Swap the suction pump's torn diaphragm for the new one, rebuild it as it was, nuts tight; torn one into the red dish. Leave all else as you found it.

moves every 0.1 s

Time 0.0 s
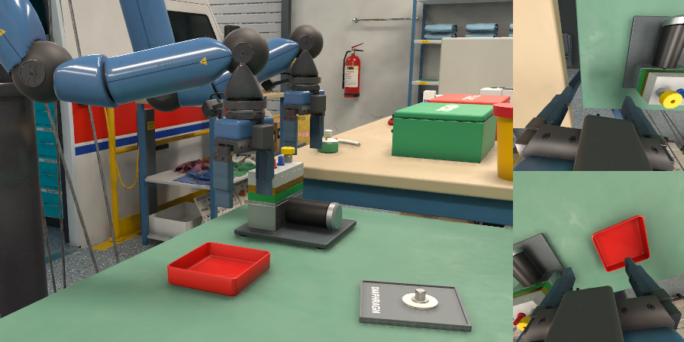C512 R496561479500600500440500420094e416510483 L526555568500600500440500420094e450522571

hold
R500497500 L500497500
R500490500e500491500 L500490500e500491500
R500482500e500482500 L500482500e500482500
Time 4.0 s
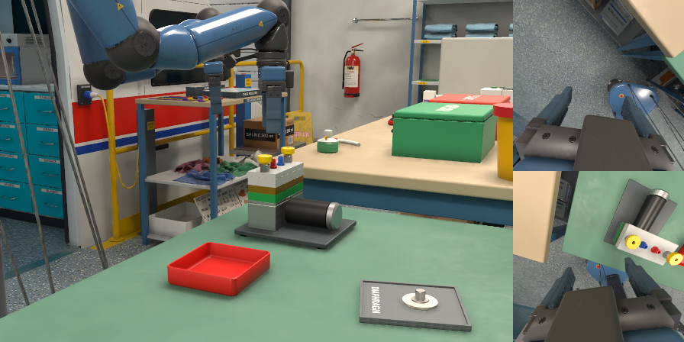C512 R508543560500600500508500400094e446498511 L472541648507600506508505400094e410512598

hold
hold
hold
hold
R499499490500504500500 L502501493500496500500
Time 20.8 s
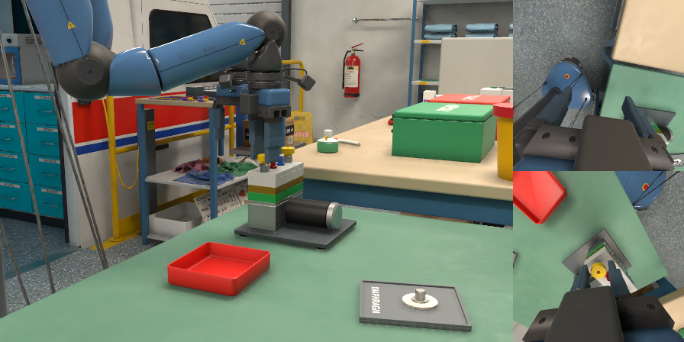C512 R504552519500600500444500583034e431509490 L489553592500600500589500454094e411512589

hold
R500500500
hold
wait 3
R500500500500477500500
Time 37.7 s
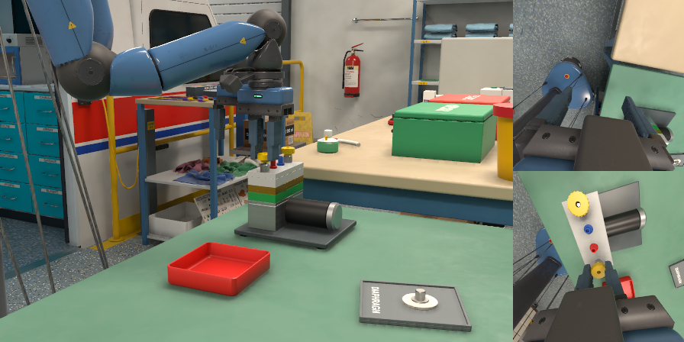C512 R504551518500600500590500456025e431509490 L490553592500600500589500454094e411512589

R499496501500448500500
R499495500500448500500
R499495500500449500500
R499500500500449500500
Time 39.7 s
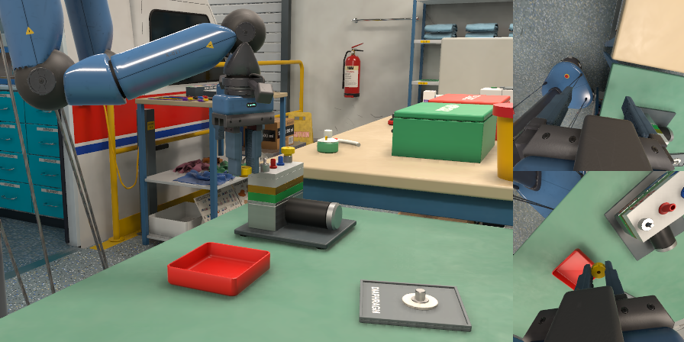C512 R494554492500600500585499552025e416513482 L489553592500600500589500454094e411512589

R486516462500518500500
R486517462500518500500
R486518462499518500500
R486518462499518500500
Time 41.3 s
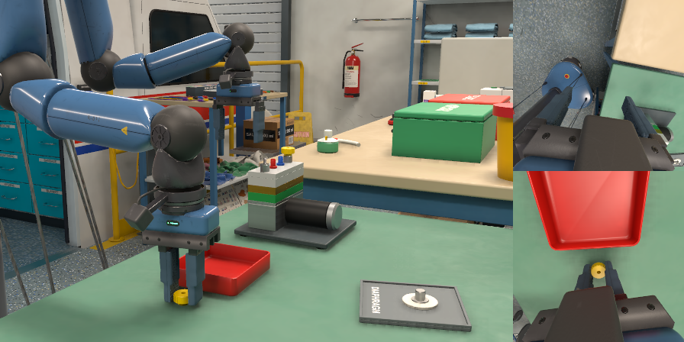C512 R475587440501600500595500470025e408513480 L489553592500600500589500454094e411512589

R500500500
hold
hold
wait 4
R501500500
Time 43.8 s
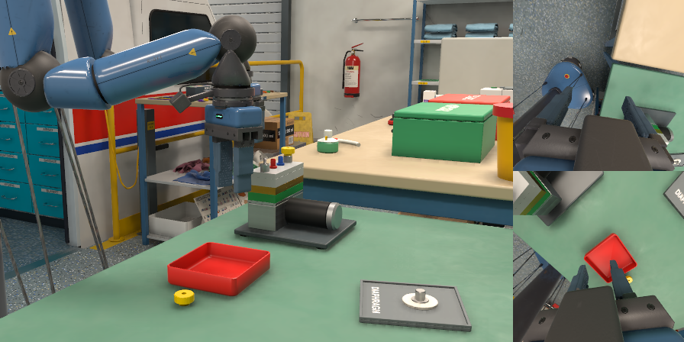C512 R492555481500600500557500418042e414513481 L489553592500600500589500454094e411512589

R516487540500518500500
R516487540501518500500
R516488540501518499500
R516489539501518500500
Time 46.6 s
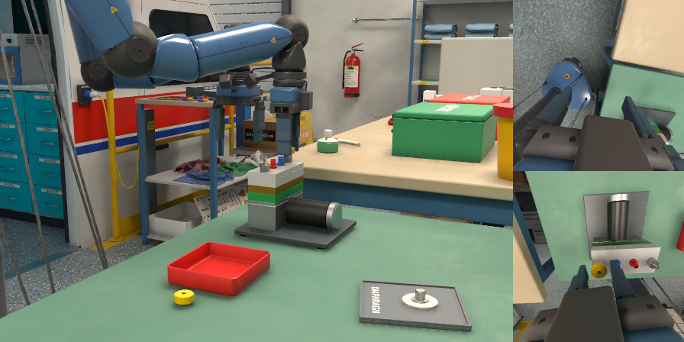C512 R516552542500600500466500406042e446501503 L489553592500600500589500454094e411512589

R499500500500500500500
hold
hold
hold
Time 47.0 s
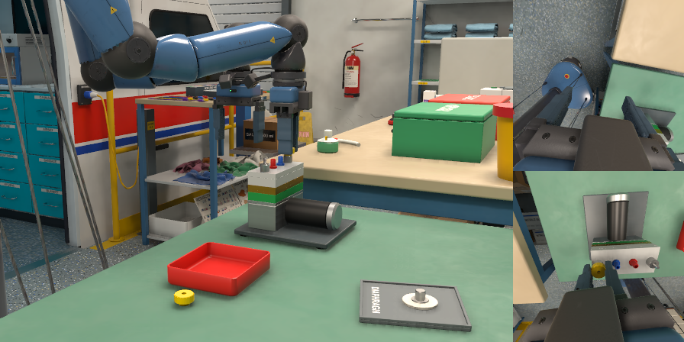C512 R516552542501600500466500406025e446501503 L489553592500600500589500454094e411512589

R500500500500496500500
R500500500500477500500
R500500500500456500500
R500500500500447500500
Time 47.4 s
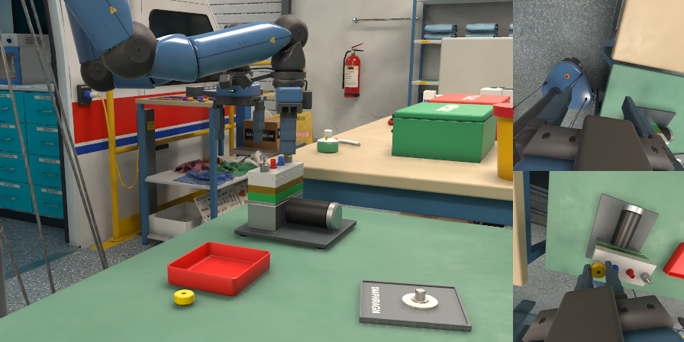C512 R516552542501600500510500400025e446501503 L489553592500600500589500454094e411512589

R500500500499446500500
R500500500499445500500
R500500500499445500500
R500500500499446500500
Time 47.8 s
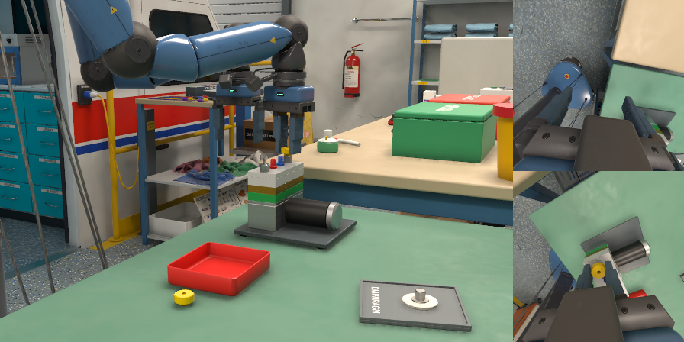C512 R516552542500600500580500440025e446501503 L489553592500600500589500454094e411512589

R500500500499446500500
R500500500499445500500
R500500500500445500500
R500500500500446500500
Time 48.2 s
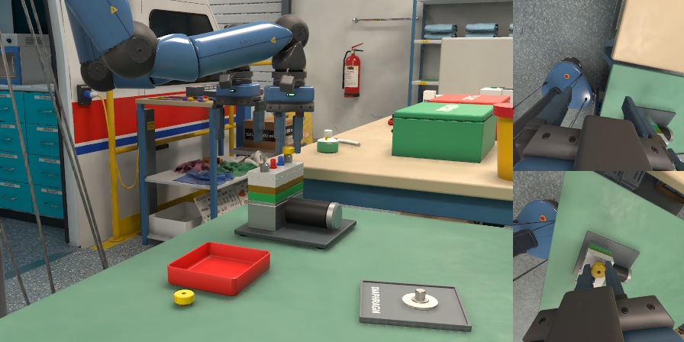C512 R516552542500600500598500520025e447501503 L489553592500600500589500454094e411512589

R500500500500446500500
R500500500500446500500
R500500500500446500500
R500500500500446500500
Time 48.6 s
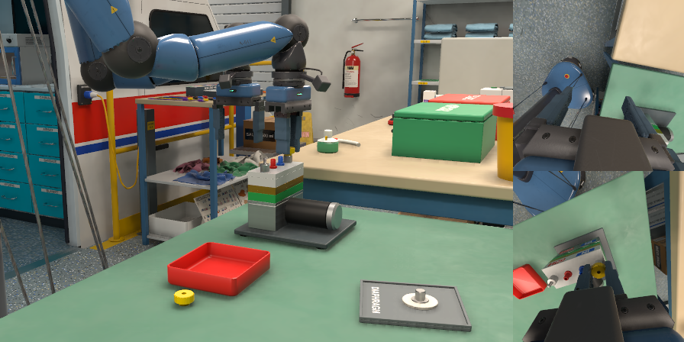C512 R516552542500600500552500585025e447501503 L489553592500600500589500454094e411512589

R500500500500445500500
R500500500500445500500
R500500500500449500510
R500500500500467500500
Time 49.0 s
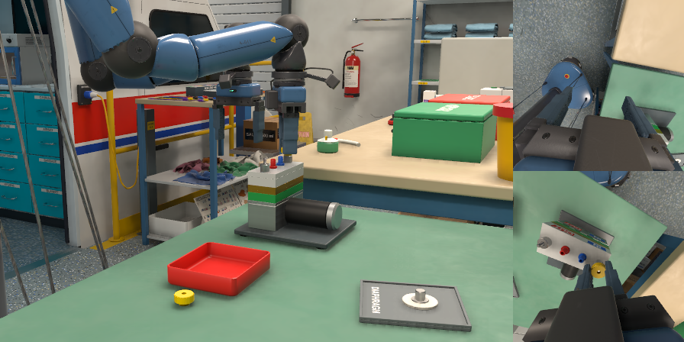C512 R516552542500600500478500598025e447501503 L489553592500600500589500454094e411512589

R500500500500486500500
hold
hold
hold
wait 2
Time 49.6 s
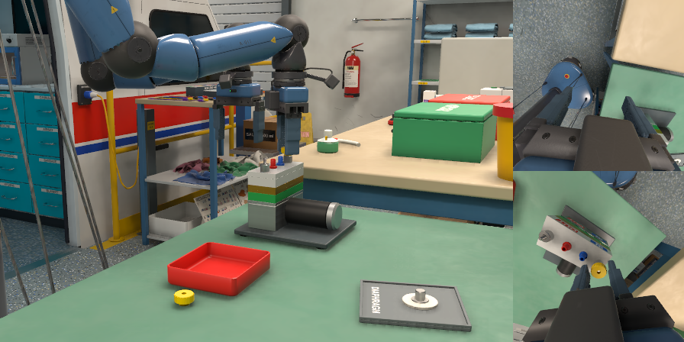C512 R516552542500600500472500596035e447501503 L489553592500600500589500454094e411512589

R499499500500523500500
R500499500500546500500
R500500500500554500500
R500500500500554499500
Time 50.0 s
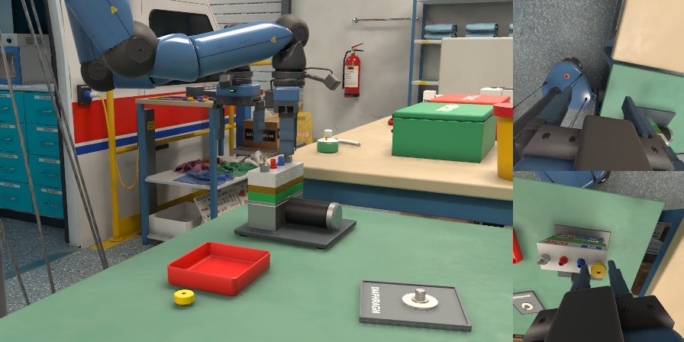C512 R516552542500600500526500596035e447501503 L489553592500600500589500454094e411512589

R500500500500554500500
R499500500500554500500
R500500500500555500500
R500500500500554500500
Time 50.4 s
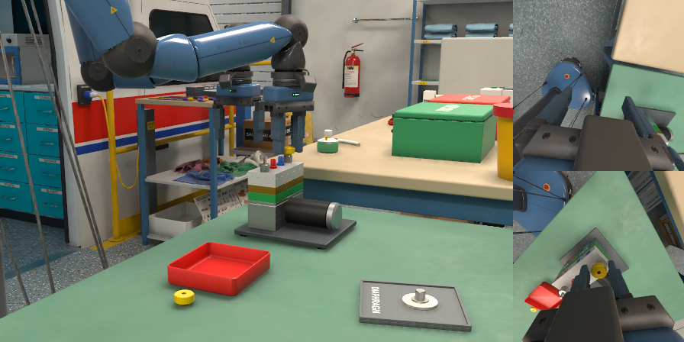C512 R516552542500600500589500545035e446501503 L489553592500600500589500454094e411512589

R500499500500554500500
R499499500500554500500
R500500500500554500500
R500500500500554500500
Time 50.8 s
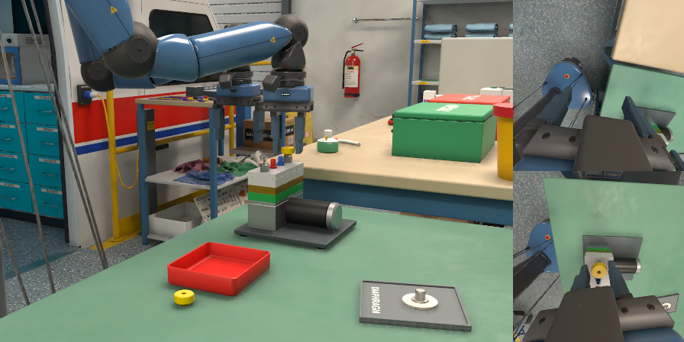C512 R516552542500600500594500465035e446501503 L489553592500600500589500454094e411512589

R500499500500554500500
R500499500500554500500
R500500500501554500500
R500500500501554499500
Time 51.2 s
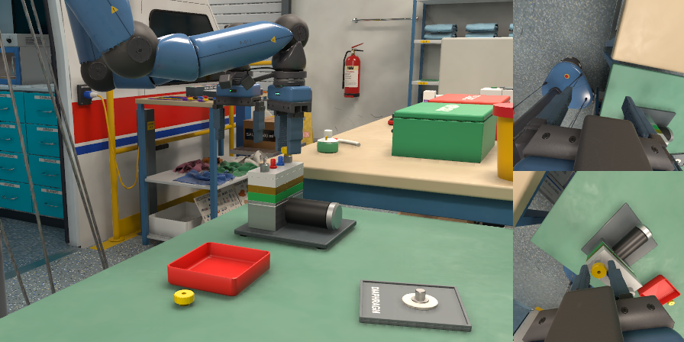C512 R516552542500600500537500407035e447501503 L489553592500600500589500454094e411512589

R500500500500555500500
R499500500500555500500
R499500500500554500500
R500500500500554500500
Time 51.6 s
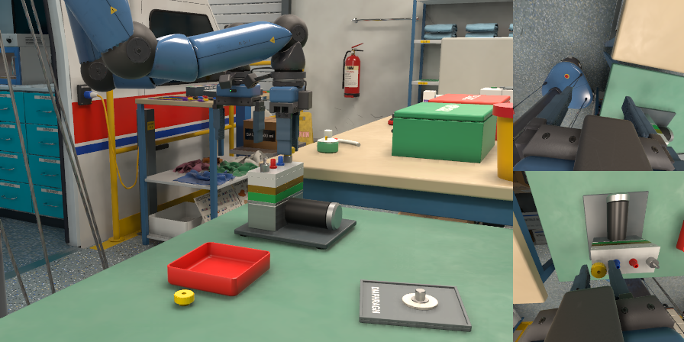C512 R516552542500600500456500410035e446501503 L489553592500600500589500454094e411512589

R500499500500554500500
R500499500500554500500
R500500500501554500500
R500500500501554500500
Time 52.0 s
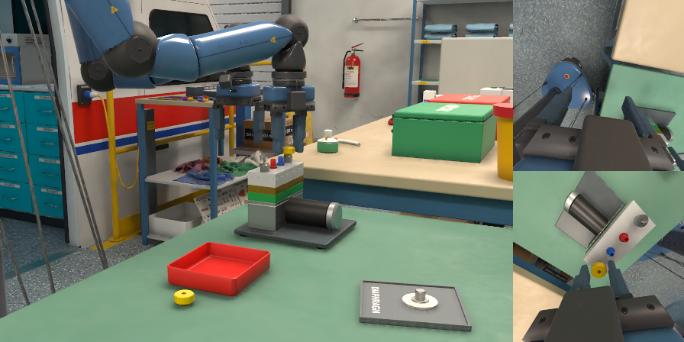C512 R516552542500600500404500471035e447501503 L489553592500600500589500454094e411512589

R500500500500554500500
R500499500500554500500
R499499500500554500500
R499500500500551500480
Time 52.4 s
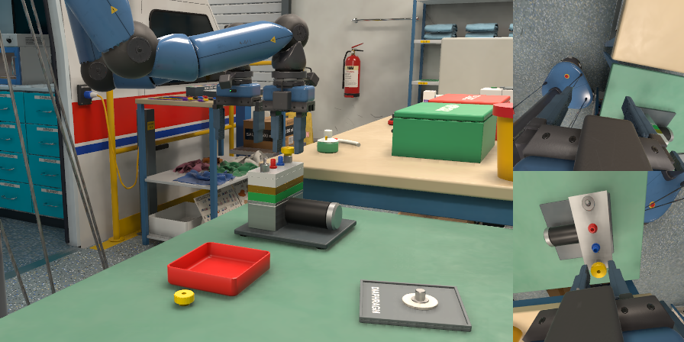C512 R516552542500600500414500551035e447501503 L489553592500600500589500454094e411512589

R500500500500533500500
R500500500500514500500
hold
hold
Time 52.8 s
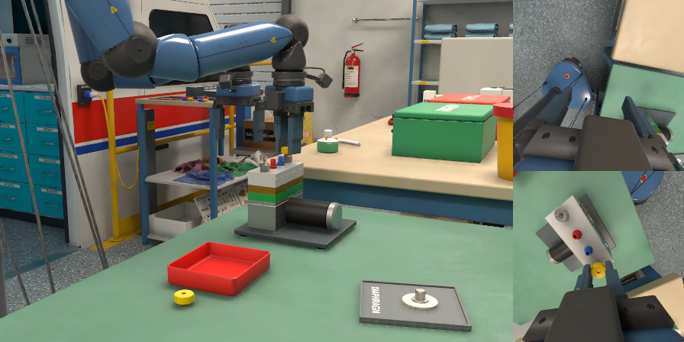C512 R516552542500600500434500575026e447501503 L489553592500600500589500454094e411512589

hold
hold
hold
R500500500500477500500
R500500500500454500500
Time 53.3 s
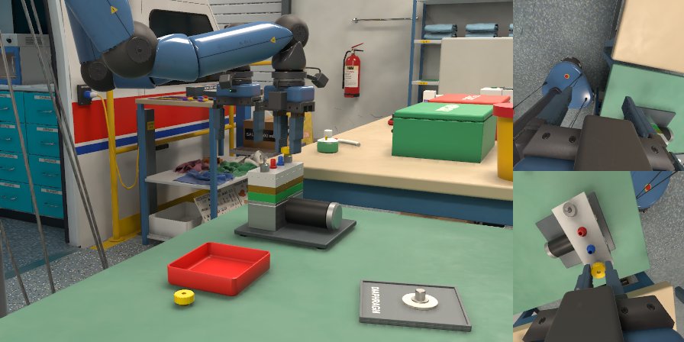C512 R516552542500600500418500557025e447501503 L489553592500600500589500454094e411512589

R500500500500447500500
R500500500500446500500
R500500500500445500500
R500500500500445500500
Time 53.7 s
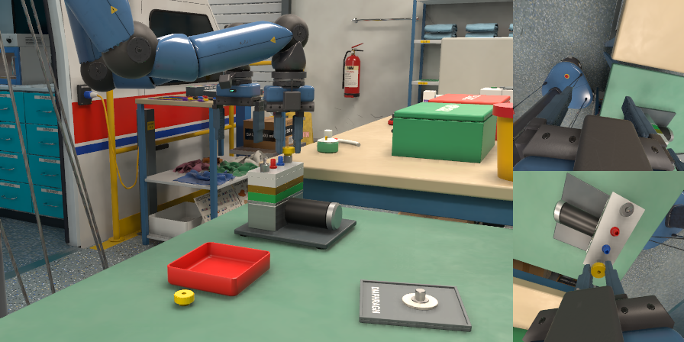C512 R516552542500600500403500478025e447501503 L489553592500600500589500454094e411512589

R500500500500446500500
R500499500500446500500
R500500500500446500500
R500500500500446500500
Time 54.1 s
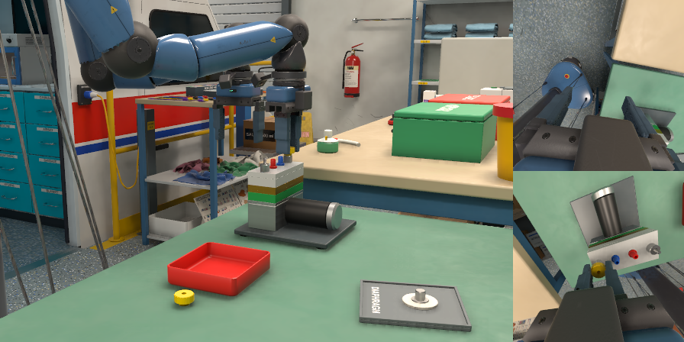C512 R516552542500600500450500413025e447501503 L489553592500600500589500454094e411512589

R500500500500446500500
R500500500500446500500
R500500500500446500500
R500499500500445499500
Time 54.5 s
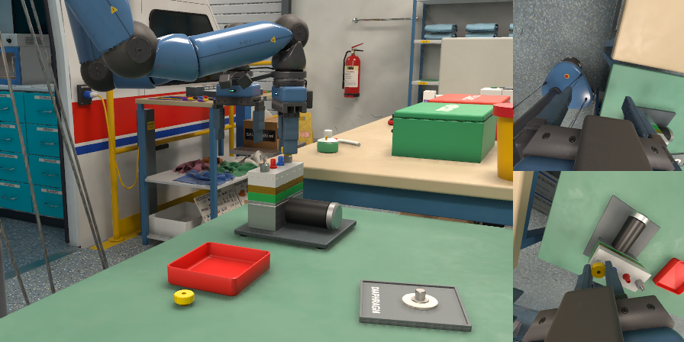C512 R516552542500600500531500405025e447501503 L489553592500600500589500454094e411512589

R500500500500445499500
R500500500500446500500
R500500500500446500500
R500500501500446500500
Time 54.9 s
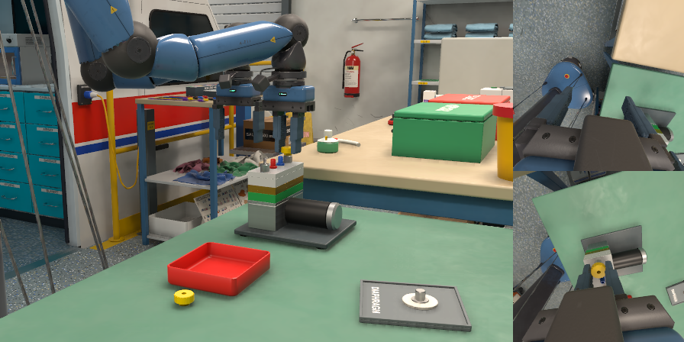C512 R516552542500600500591500459025e447501503 L489553592500600500589500454094e411512589

R500500501500446500500
R500499501500445500500
R500500500500446500500
R500500500500446500500
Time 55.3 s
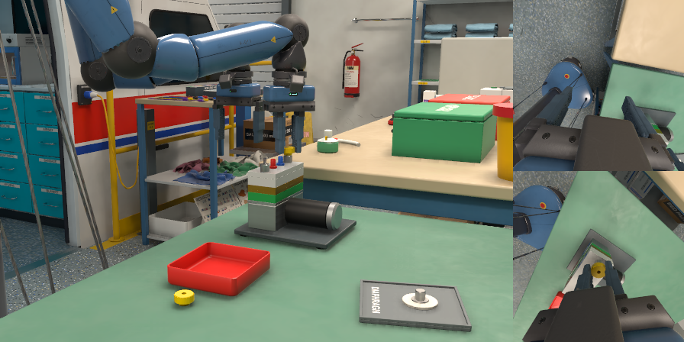C512 R516552542500600500592500539025e447501503 L489553592500600500589500454094e411512589

R500500500500446499500
R500500501500446499500
R500500501500446500500
R499499501500445500500
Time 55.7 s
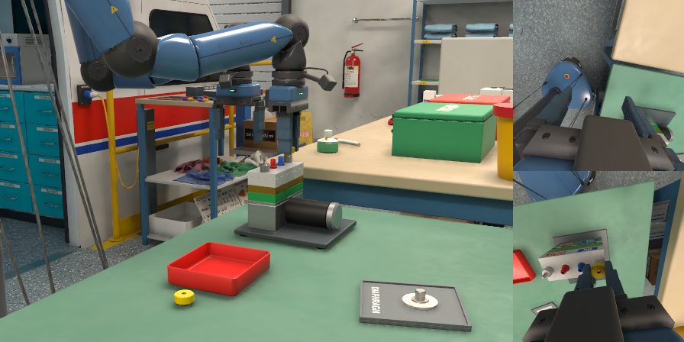C512 R516552542500600500533500594025e447501503 L489553592500600500589500454094e411512589

R499500500500445499500
R499500500500449500510
R499500500500467500500
R499500500500486500500
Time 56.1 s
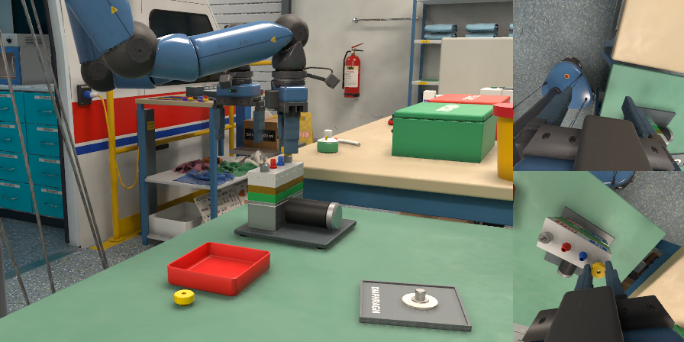C512 R516552542500600500473500596032e447501503 L489553592500600500589500454094e411512589

hold
hold
hold
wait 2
R500499500500523500500
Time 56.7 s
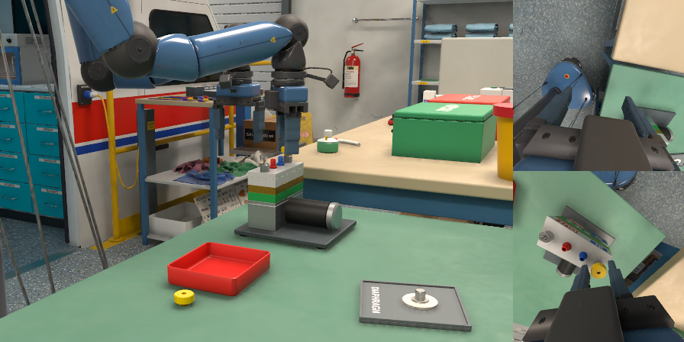C512 R516552542500600500477500597035e446501503 L489553592500600500589500454094e411512589

R500499500500546500500
R500500500500553499500
R500500500500554499500
R500500500500555500500
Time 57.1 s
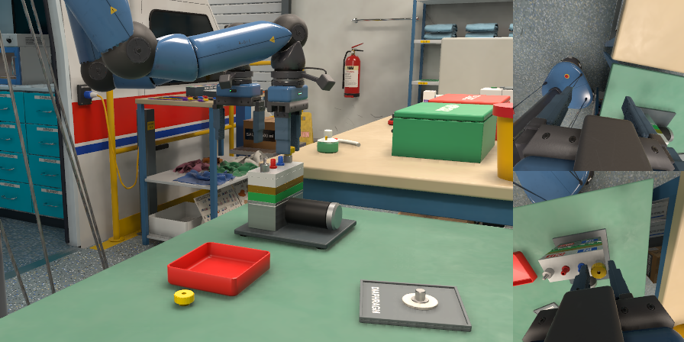C512 R516552542501600500554500584035e446501503 L489553592500600500589500454094e411512589

R500500500500555500500
R500499500500554500500
R500499500501554500500
R500500500501554500500
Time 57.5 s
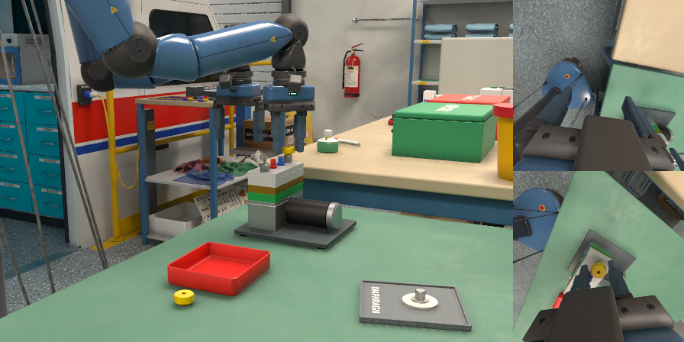C512 R516551542501600500599499516035e446501503 L489553592500600500589500454094e411512589

R499500500500554500500
R499500500500554500500
R500500500500554500500
R500500500500554500500
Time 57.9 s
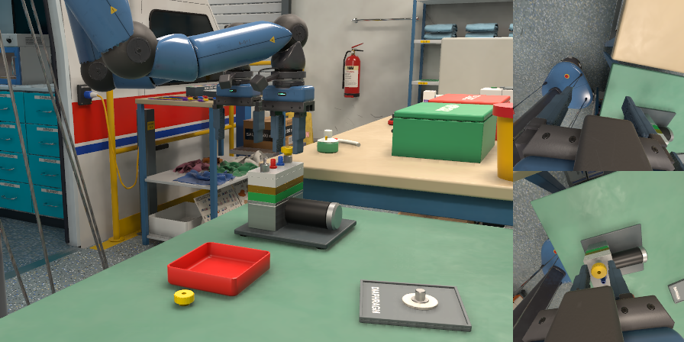C512 R516552542501600500578499438035e446501503 L489553592500600500589500454094e411512589

R500499500500554500500
R500499500501554500500
R500499500501555500500
R500500500500555500500
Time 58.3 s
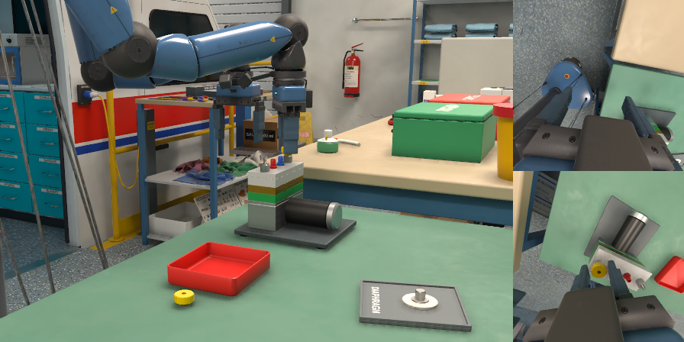C512 R516551542500600500507500400035e446501503 L489553592500600500589500454094e411512589

R500500500500554500500
R500500500500554500500
R500500500500554500500
R500499500500554500500
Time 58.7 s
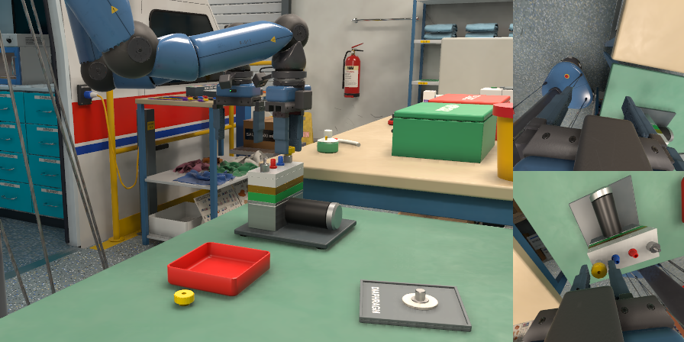C512 R516552542500600500431500428035e447501503 L489553592500600500589500454094e411512589

R499499500501554500500
R499500500501554500500
R500500500500555500500
R500500500500555500500
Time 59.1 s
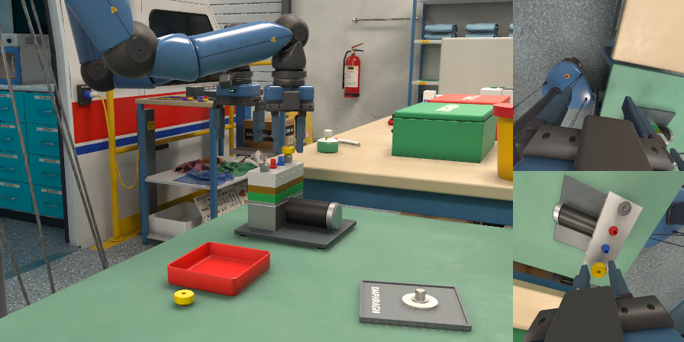C512 R516551542500600500400500502035e447501503 L489553592500600500589500454094e411512589

R500500500500554500500
R500500500500554500500
R500499500500551500480
R500499500500533500500
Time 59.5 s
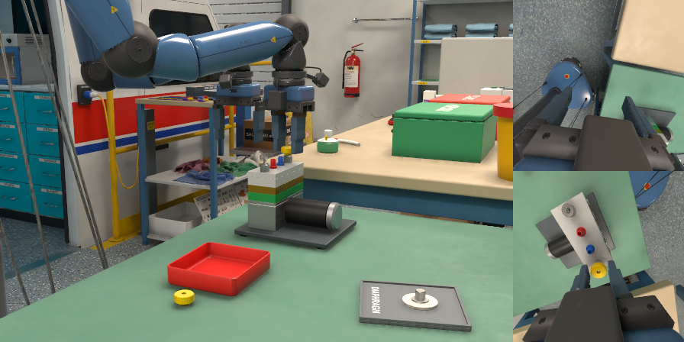C512 R516551542500600500430500571035e447501503 L489553592500600500589500454094e411512589

R500500500500514500500
hold
R499500500
hold
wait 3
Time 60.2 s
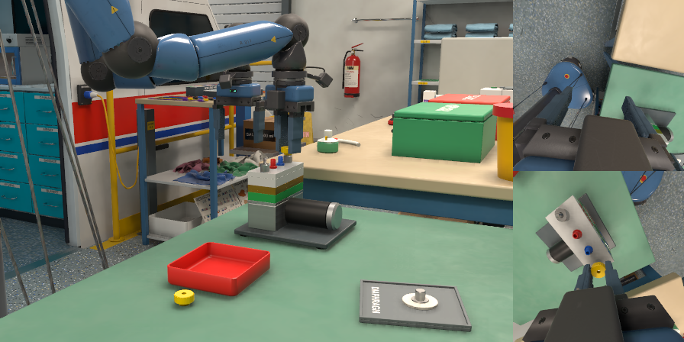C512 R516551542500600500434500575026e447501503 L489553592500600500589500454094e411512589

R499500500500477500500
R499500500500454500500
R499500500500446500500
R500500500500446500500
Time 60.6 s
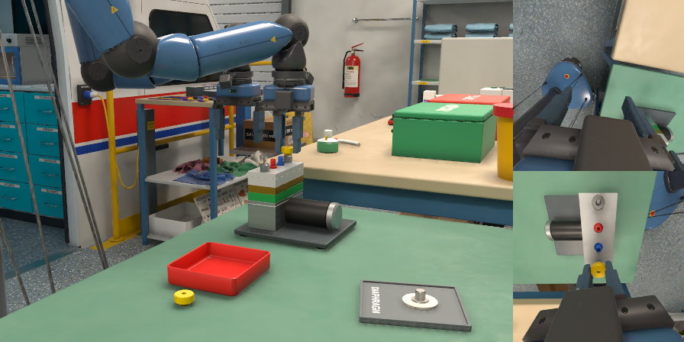C512 R516551542500600500402500519026e447501503 L489553592500600500589500454094e411512589

R500500500500446500500
R500500500500446500500
R500500500500445500500
R500500500500446500500
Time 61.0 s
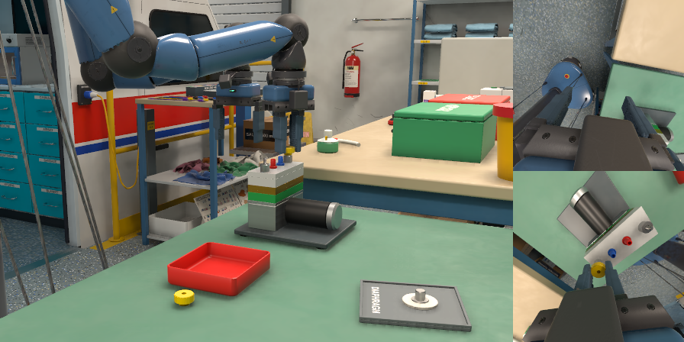C512 R516551542500600500420500440026e447501503 L489553592500600500589500454094e411512589

R500500500500446500500
R500500500500446500500
R500500500500446500500
R500500500500445500500
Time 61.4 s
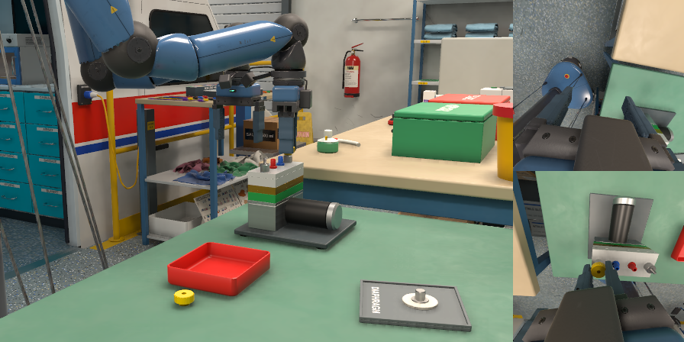C512 R516551542500600500490500401026e447501503 L489553592500600500589500454094e411512589

R501500500500445500500
R501500500500446500500
R501500500500446500500
R500500501500446500500
